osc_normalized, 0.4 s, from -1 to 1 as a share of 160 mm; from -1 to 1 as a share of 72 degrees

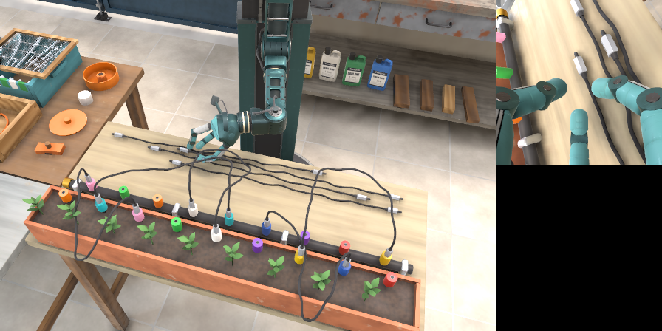R 303 -228 64, 8 -76 -65, -8 64 -76, 30, tips 0 -23 153, 20 11 153, -20 12 153. Base. Camera 1106 -78 982, -63 0 -78, 0 100 0

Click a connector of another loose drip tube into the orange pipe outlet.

[0.032, -0.175, -0.133, 0.006, -0.003, -0.028, 0.60, 0.000, 0.000, 0.000, 0.000, 0.000, 0.000, 0.000, 0.000, 0.000, 0.000, 0.000, 0.000]
